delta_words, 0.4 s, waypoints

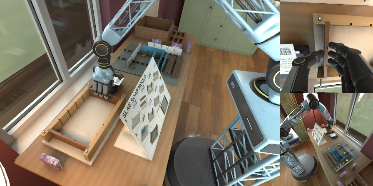R -154 639 610, -4 99 -9, -38 -10 -92, 11, tips 0 -18 176, 30 15 178, 0 16 178, -30 16 178. Base. Camera 726, 4 72 70, 100 -6 0

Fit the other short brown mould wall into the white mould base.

R right 6 up 32 away 16 cw 2 open 6t500497500i500504500m500504500r500503500 B500500500
